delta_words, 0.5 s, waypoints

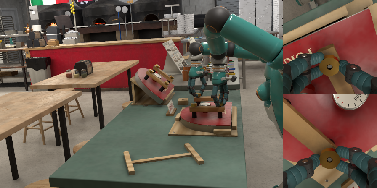R 264 412 1704, 0 100 0, -86 0 -51, 20, tips 0 -21 145, 12 16 147, -12 15 146. L 330 412 1492, 0 100 0, -67 0 -74, 19, tips 0 20 145, 12 -16 146, -12 -16 147. Base. Camera 522, -2 22 97, 100 8 0

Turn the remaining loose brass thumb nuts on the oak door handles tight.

R up 1 cw 30 close 15t500516494i500487495m500490496 L right 1 cw 28 close 15t500478490i500514494m500517493 B500500500
